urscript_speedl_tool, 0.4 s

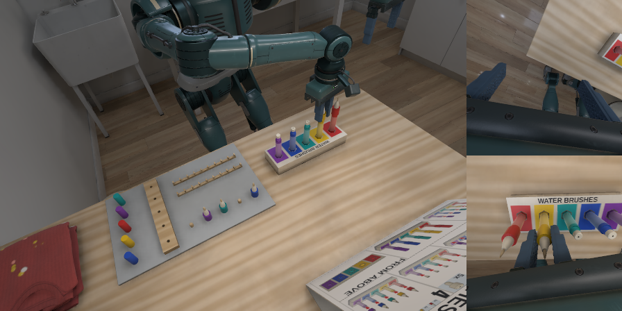R 182 515 567, 0 100 0, -80 0 -61, 21. L 373 396 767, 0 100 0, -78 0 -62, 110. Base. Camera 640, -11 75 65, 99 14 0

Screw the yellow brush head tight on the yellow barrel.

speedl(in_tool([0.000, 0.000, 0.000, 0.00, 0.00, 0.53]), a=5) # right
rq_move(224) # right
speedl(in_tool([0.000, 0.000, 0.000, 0.00, 0.00, 0.00]), a=5) # left
rq_move(0) # left
set_base([0.000, 0.000, 0.000])
